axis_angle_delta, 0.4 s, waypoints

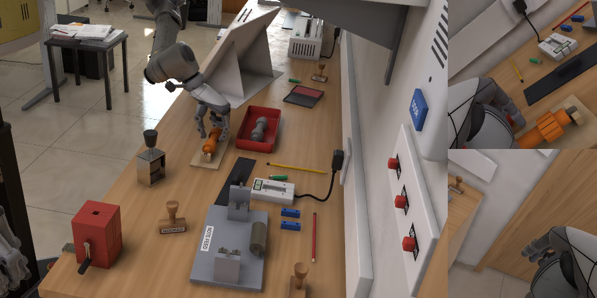R 524 -423 231, 0 0 -100, 100 0 0, 104, tips 9 -10 133, 25 112 135, 7 113 135, -11 113 131. L 490 327 51, 0 0 -100, -97 -24 0, 21, tips 14 -25 134, 17 -77 136, 7 -47 80, -11 -43 71. Base. Camera 988 -706 690, -35 79 -51, 90 44 6

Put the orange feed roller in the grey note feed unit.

right position: 0.0 0.0 0.0; rotation: 1.00 -0.03 0.04 0.1
left position: 0.0 0.0 -1.2; rotation: -0.30 -0.95 0.09 0.3; gripper: 2.1; thumb: 0.0 0.0 0.0; index: 0.0 0.0 0.0; middle: 0.0 -0.1 -0.1; ring: 0.0 0.0 0.0
base: 0.0 0.0 0.0
